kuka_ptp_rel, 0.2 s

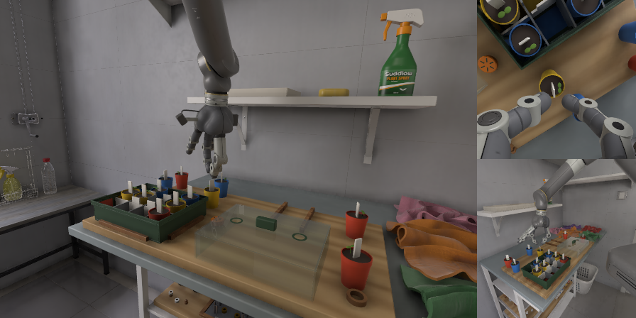R joints -6 39 37 97 -36 55 -57, 536 356 137, -1 15 -99, -4 99 15, 13, tips 0 -19 175, 30 125 157, 0 17 178, -30 123 158. Torso joints 752. Base. Camera 326 -269 294, 42 89 -19, 91 -42 3

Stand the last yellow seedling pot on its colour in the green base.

PTP_REL {A1 -0.15, A2 0.66, A3 -0.03, A4 -0.75, A5 -0.33, A6 0.48, A7 -1.07}
GRIP(13.4)
